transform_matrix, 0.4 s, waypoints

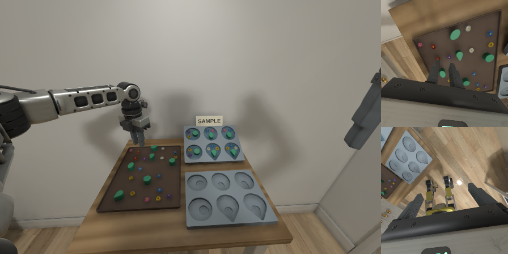R 344 -138 334, 0 0 -100, 0 -100 0, 110. L 459 444 89, -1 0 -100, 0 -100 0, 23. Base. Camera 121 40 430, 78 39 -49, 44 -90 0
right matrix: 1.000 0.000 0.001 0.344 0.000 -1.000 0.001 -0.138 0.001 -0.001 -1.000 0.334; gripper: 0.110
left matrix: 1.000 -0.001 -0.007 0.459 -0.001 -1.000 0.001 0.444 -0.007 -0.001 -1.000 0.089; gripper: 0.023
base: 0.000 0.000 0.000

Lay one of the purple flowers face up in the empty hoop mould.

left matrix: 1.000 -0.001 -0.004 0.459 -0.001 -1.000 0.001 0.444 -0.004 -0.001 -1.000 0.085
